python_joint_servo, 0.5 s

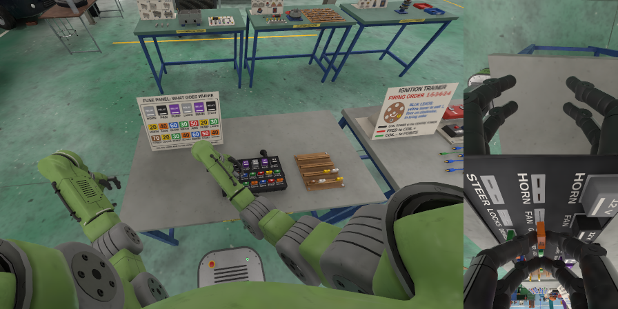R joints -32 15 18 66 81 156 136, 481 -86 91, 0 -57 -82, 100 0 0, 2, tips 19 -8 146, 18 10 145, -18 4 146, -18 -6 146. L joints 38 -13 69 49 132 132 -86, 415 463 130, 0 0 -100, 100 1 0, 60, tips 19 38 147, 18 -38 147, -18 -37 147, -18 38 146. Torso joints 833. Base. Head -7 56. Camera 104 -7 817, 55 -7 -83, -12 -99 0
right.servo_j([-0.567, 0.260, 0.318, 1.154, 1.414, 2.715, 2.371])
right.gripper.move(0.002)
right.move_thumb(0.019, -0.008, 0.146)
right.move_index(0.018, 0.010, 0.145)
right.move_middle(-0.018, 0.004, 0.146)
right.move_ring(-0.018, -0.006, 0.146)
left.servo_j([0.670, -0.230, 1.201, 0.856, 2.298, 2.303, -1.508])
left.gripper.move(0.060)
left.move_thumb(0.019, 0.038, 0.147)
left.move_index(0.018, -0.038, 0.147)
left.move_middle(-0.018, -0.037, 0.147)
left.move_ring(-0.018, 0.038, 0.146)
torso.move(0.833)
base.move(0.000, 0.000, 0.000)
head.move(-0.121, 0.976)

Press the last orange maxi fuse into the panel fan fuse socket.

right.servo_j([-0.566, 0.276, 0.269, 1.166, 1.464, 2.664, 2.426])
right.gripper.move(0.000)
right.move_thumb(0.018, 0.016, 0.131)
right.move_index(0.018, -0.024, 0.125)
right.move_middle(-0.018, -0.031, 0.121)
right.move_ring(-0.018, 0.027, 0.122)
left.servo_j([0.670, -0.229, 1.200, 0.856, 2.298, 2.303, -1.508])
left.move_index(0.018, -0.038, 0.146)
left.move_ring(-0.018, 0.038, 0.147)
